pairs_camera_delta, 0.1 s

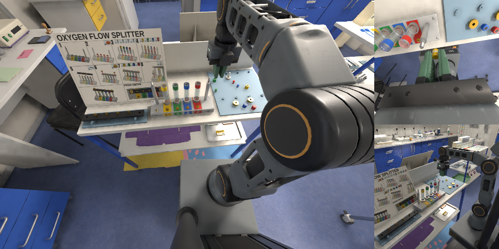R 118 -198 472, 1 52 86, 99 -10 5, 11. Base. Camera 495, 0 -52 -86

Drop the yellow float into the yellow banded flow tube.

position x=-45 y=-9 z=-21 rotation rx=-0.3 ry=-0.2 rz=+0.1 grip=-3 | base forward=+0 left=+0 turn_left=+0.0
